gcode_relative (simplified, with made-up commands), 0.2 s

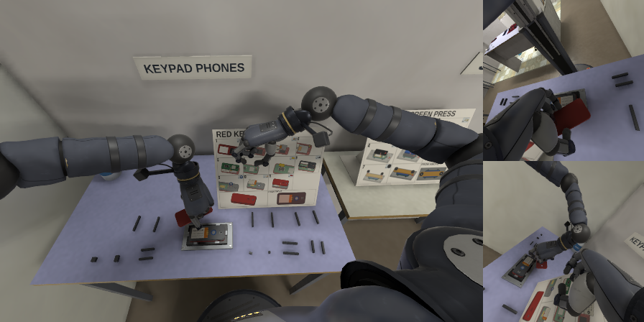R 424 -151 223, -2 26 -96, 29 93 25, 10, tips 17 30 107, 18 65 107, 7 44 74, -10 40 66, -21 39 60. L 417 29 70, 19 9 -98, 97 15 21, 26, tips 17 -19 107, 16 -75 108, 7 -45 62, -10 -43 56, -22 -42 51. Base. Head -19 49. Camera 124 -26 609, 62 -21 -75, -32 -95 0

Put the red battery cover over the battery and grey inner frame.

T2 G91 G1 X-26.5 Y-10.5 Z-7.2 A0.9 B5.7 C-11.6 S10.9
